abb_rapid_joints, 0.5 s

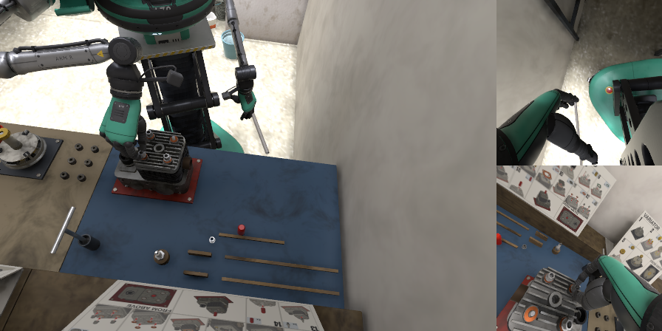R joints 86 47 -85 131 47 -106 109, 426 -134 970, 2 1 -100, 85 -53 2, 1, tips 14 35 124, 16 58 125, 7 44 66, -10 41 59, -21 41 54. L joints -49 5 0 124 0 -75 34, 74 213 635, -60 -27 -76, -63 -43 65, 96, tips 15 12 123, 21 -106 124, 4 -106 125, -13 -107 122, -28 -104 102. Torso joints 268. Base. Camera 811 -29 1522, -44 20 -87, 31 95 6
T_ROB_R: MoveAbsJ [86.1,47.3,-85.5,130.8,47.4,-106.1,109.2], vmax, fine, tool0;
T_ROB_R: g_MoveTo 0.7;
T_ROB_R: Set_thumb [14.2,35.4,123.9];
T_ROB_R: Set_index [15.9,58.2,125.3];
T_ROB_R: Set_middle [6.7,43.9,66.5];
T_ROB_R: Set_ring [-10.3,41.3,58.8];
T_ROB_R: Set_little [-21.4,40.6,53.7];
T_ROB_L: MoveAbsJ [-48.7,4.9,0.0,124.0,0.5,-75.3,34.1], vmax, fine, tool0;
T_ROB_L: g_MoveTo 96.0;
T_ROB_L: Set_thumb [15.1,12.0,123.1];
T_ROB_L: Set_index [21.1,-105.7,124.2];
T_ROB_L: Set_middle [4.0,-106.2,125.3];
T_ROB_L: Set_ring [-12.6,-106.9,121.5];
T_ROB_L: Set_little [-28.1,-104.4,102.2];
Set_torso [268.2];
Set_base [0.0,0.0,0.0];

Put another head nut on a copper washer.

T_ROB_R: MoveAbsJ [90.0,42.0,-89.4,126.6,52.8,-112.8,122.8], vmax, fine, tool0;
T_ROB_R: g_MoveTo 1.3;
T_ROB_R: Set_thumb [14.1,34.7,124.4];
T_ROB_R: Set_index [15.7,59.5,125.4];
T_ROB_R: Set_middle [6.6,43.9,66.3];
T_ROB_R: Set_ring [-9.7,40.8,59.3];
T_ROB_R: Set_little [-20.8,40.5,53.7];
Set_base [0.1,-0.1,0.0];
